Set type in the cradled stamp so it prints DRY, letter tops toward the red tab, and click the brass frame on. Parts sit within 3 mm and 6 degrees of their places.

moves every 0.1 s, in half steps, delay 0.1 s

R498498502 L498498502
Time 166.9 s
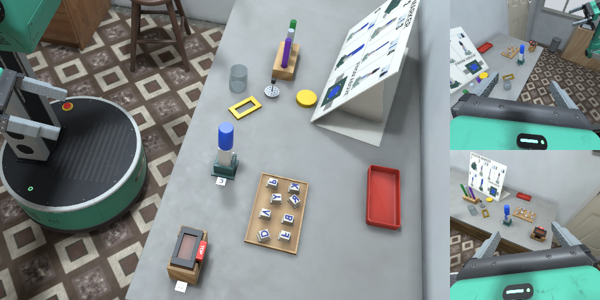C555 R432642366589546503518470406110e342698348 L484641506511544411401504490110e452688609

B504502504
B515507515
B529513529
B541518541
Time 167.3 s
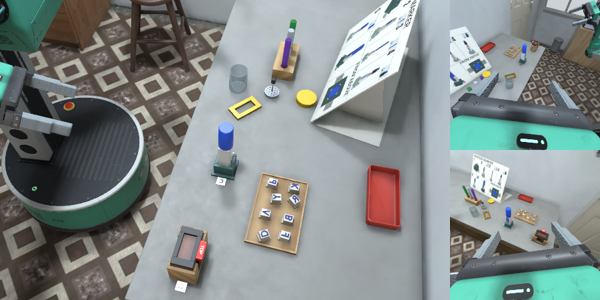C555 R440642369589545506521470407110e348697349 L487641511514544411401505487110e453688612

B548522548
B549523550
B546521547
B538518540
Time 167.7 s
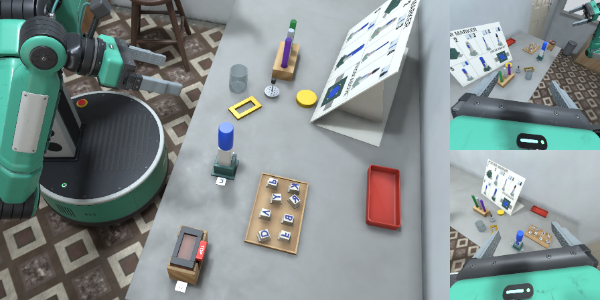C555 R482642393587546518535470411110e390697358 L509642540526544414404504473110e457688633

B527513528
B513506514
hold
R491498493
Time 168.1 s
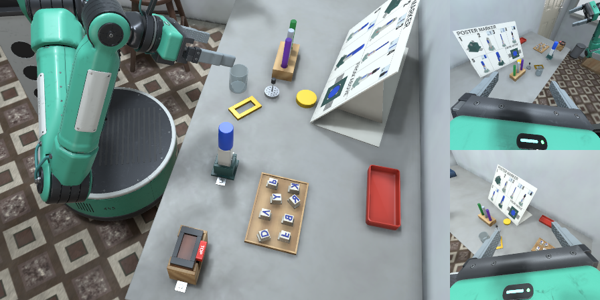C555 R499642407585546524541470414110e415698367 L515642555532544416406504466110e458688646

hold
hold
hold
hold
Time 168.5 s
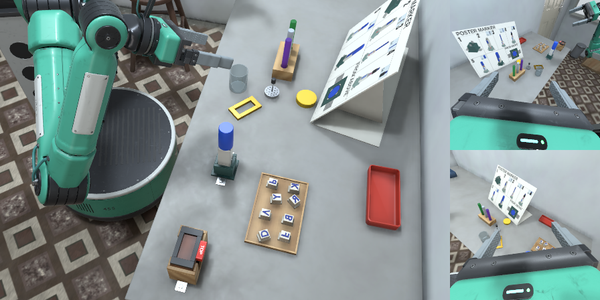C555 R498642406585546524541470414110e415697367 L515642554532544416406504466110e458688646

hold
hold
hold
hold
R498498502
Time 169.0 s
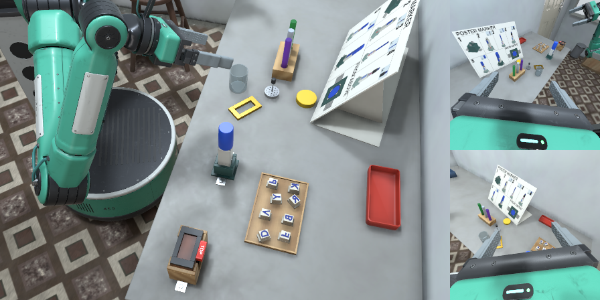C555 R498642406585546524540470414110e415697367 L515641554532544416406504466110e458688646

R501498506502500502500
R507498509503500506500
R514500514505502509500
R519502519506502515500
R524504523509504519500
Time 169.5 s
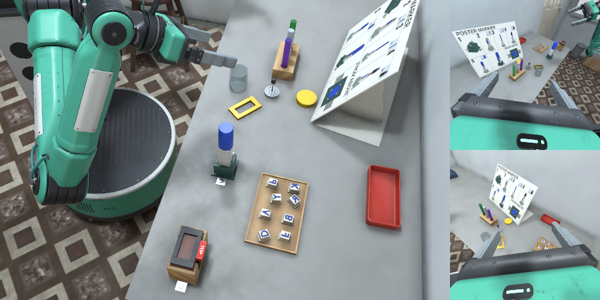C555 R500642407584549525541474413110e415694365 L515641554532544416406504466110e458688646

R528506524509506521500
R530512524511510523500
R532518524512514527500
R533522521511518531500
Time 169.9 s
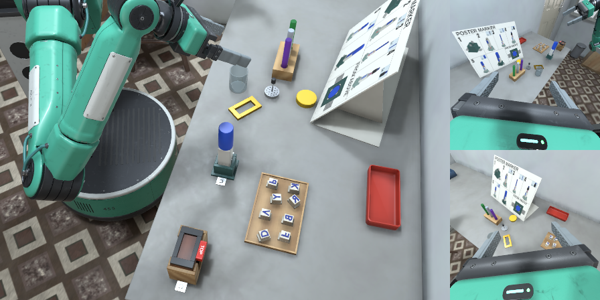C555 R507644412576560525540487409110e416680361 L515641554532544416406504466110e458688646

R533526515511522533500
R531532507511528533500
R530534500509534533500
R527538490507540533500e509390505
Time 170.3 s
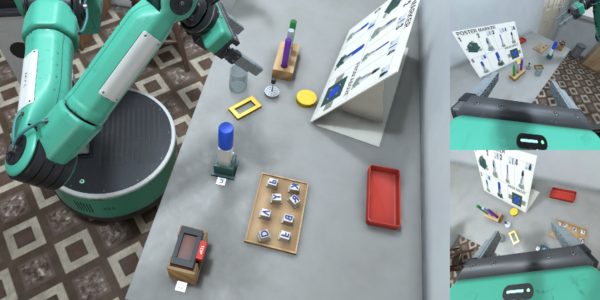C555 R515651415563575519525504403110e418660358 L515641554532544416406504466110e458688646

R523538478504546530500e506386511
R519534463502552526500e501382518
R513532454500554524500e504382526
R508526442497558521500e503388532
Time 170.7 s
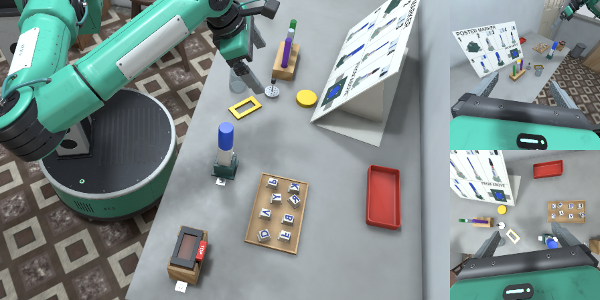C555 R521659410547588503488510401110e419635360 L515641554532544416406504466110e458688646

R502518433494560517500e502392538
R497510426494560511500e498398543
R491500423491558505500e499406547
R486490421488556502500e499414549
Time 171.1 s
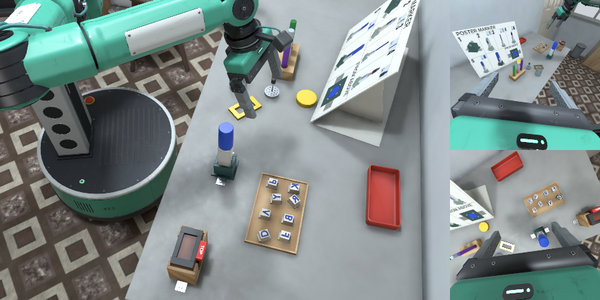C555 R522664395532593483445503416110e419613368 L515641554532544416406504466110e458688646

R483484424490554499500e501422548
R483478428490550498500e501430548
R482474434489544496500e503442546
R482472444489538494500e502452540
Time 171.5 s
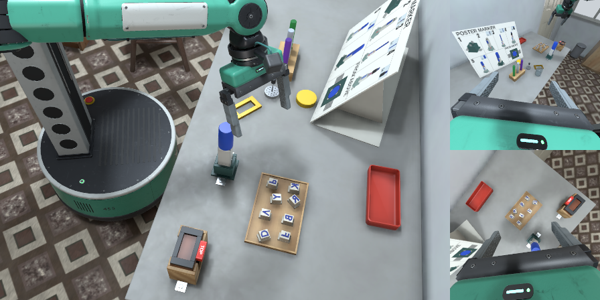C555 R519662378521591465416498445110e418596378 L515641554532544416406504466110e458688646

R481472452489530494500e501460534
R482476462491524495500e502468528
R488482473493518495500e505478521
R494488485495510497500e506488513
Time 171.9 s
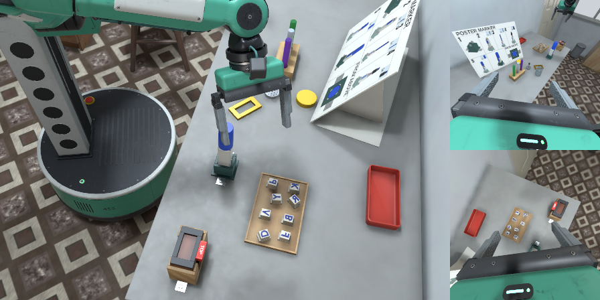C555 R516656366515587454405499467110e417587385 L515641554532544416406504466110e458688646

R495494495
hold
R496498503500500500500
hold
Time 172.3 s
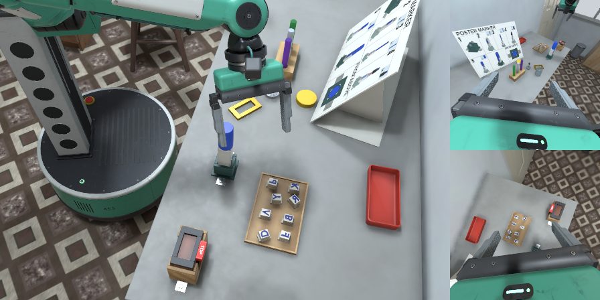C555 R515655364514586451404500472110e416585387 L515641554532544416406504466110e458688646

hold
hold
hold
R496496503
R496494503
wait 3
